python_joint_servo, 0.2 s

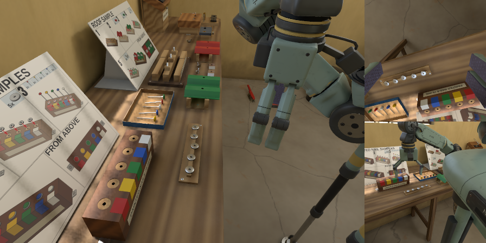R joints 13 117 -52 109 -49 112 -67, 431 264 240, 0 0 -100, 0 100 0, 120. Torso joints 576. Base. Camera 438 605 479, 34 -71 -62, -90 -44 1
arm.servo_j([0.233, 2.045, -0.903, 1.895, -0.854, 1.957, -1.166])
arm.gripper.move(0.120)
torso.move(0.576)
base.move(0.000, 0.000, 0.000)

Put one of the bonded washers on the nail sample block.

arm.servo_j([0.242, 2.050, -0.908, 1.895, -0.854, 1.950, -1.143])
arm.gripper.move(0.080)
